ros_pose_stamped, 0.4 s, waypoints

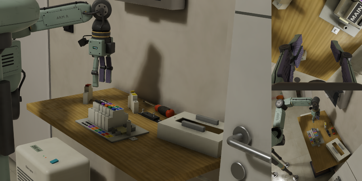R 682 -13 116, -1 0 -100, -99 -13 1, 60. Base. Camera -564 -897 543, 82 49 -29, 52 -85 3
pose: {position: {x: 0.6821, y: -0.0132, z: 0.1165}, orientation: {x: 0.751, y: -0.660, z: -0.003, w: 0.004}}
gripper: {position: 0.0598}
base: {forward: 0.0000, left: 0.0000, turn_left: 0.000}

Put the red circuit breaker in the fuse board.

pose: {position: {x: 0.7524, y: 0.0786, z: 0.0993}, orientation: {x: 0.833, y: -0.553, z: 0.000, w: -0.001}}
base: {forward: -0.0001, left: 0.0001, turn_left: 0.000}
